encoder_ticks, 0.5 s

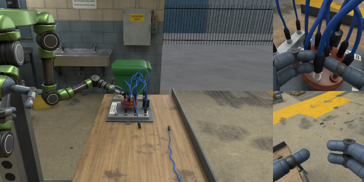R joints 80 33 130 -92 105 -89, 361 -629 513, 80 -44 -40, -51 -86 -8, 26, tips 0 -22 129, 12 21 130, -12 21 131. L joints 39 -11 115 63 -68 40, 536 418 152, 85 33 -41, 36 -93 -1, 11, tips 0 15 130, 12 -13 128, -12 -13 130. Torso joints 653. Base. Camera 648 -1086 750, 0 93 -36, 100 1 1
2959,2426,3522,1003,3244,1040,26,0,-22,129,12,21,130,-12,21,131,2488,1922,3355,2765,1279,2503,11,0,15,130,12,-13,128,-12,-13,130,653,0,0,2048

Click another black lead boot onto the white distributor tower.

2959,2427,3522,1002,3245,1040,26,0,-22,129,12,21,130,-12,21,130,2488,1917,3314,2782,1298,2459,0,0,0,121,12,-3,122,-12,2,119,653,0,0,2048
